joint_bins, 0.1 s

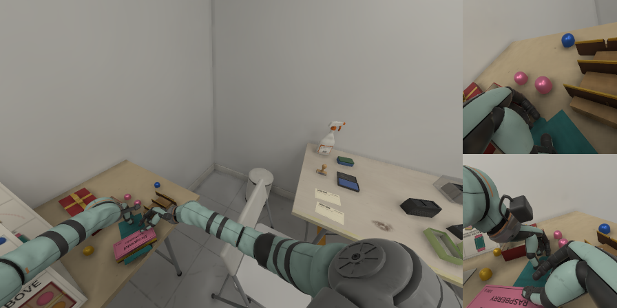R joints 34 13 -28 72 77 -37 35, 548 36 44, -7 88 -46, 100 8 0, 6, tips 15 26 105, 13 53 105, 5 36 63. L joints 72 22 -80 48 68 -48 77, 644 73 -1, -6 -19 -98, -99 -8 8, 14, tips 14 -21 91, 14 -59 92, 5 -36 63. Torso joints 272. Base. Camera 118 -49 617, 67 -47 -58, -54 -84 5

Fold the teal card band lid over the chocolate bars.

128 128 128 128 128 128 128 24 128 128 128 128 128 128 128 128 128 128 130 129 131 128 127 129 42 128 128 128 128 128 128 128 128 128 128 128 128 128
